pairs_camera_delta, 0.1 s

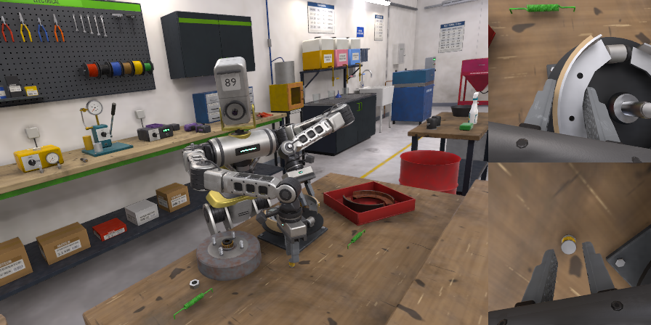R 145 276 881, 10 95 29, -25 -25 93, 31. L 234 141 1064, 34 91 -25, -89 22 -40, 32. Base. Camera 567, -10 -95 -28

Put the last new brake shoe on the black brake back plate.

R: position x=+0 y=+0 z=+0 | L: position x=+1 y=+9 z=+3 rotation rx=+0.0 ry=+0.1 rz=+0.1 grip=-10 | base forward=+0 left=+0 turn_left=+0.0
